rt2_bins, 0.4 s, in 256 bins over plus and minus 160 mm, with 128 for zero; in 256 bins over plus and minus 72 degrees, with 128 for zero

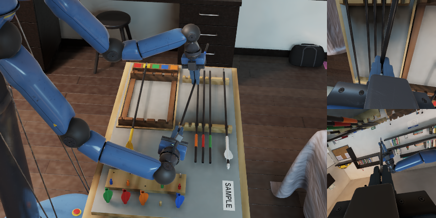R 589 -41 175, 15 99 0, -98 15 12, 8. L 642 299 175, 14 -2 -99, -98 15 -15, 8. Base. Camera 626 -1285 1229, -6 79 -61, 100 9 1

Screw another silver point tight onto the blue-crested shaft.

0 127 128 128 144 211 133 255 128 128 128 128 128 128 255 128 128 128
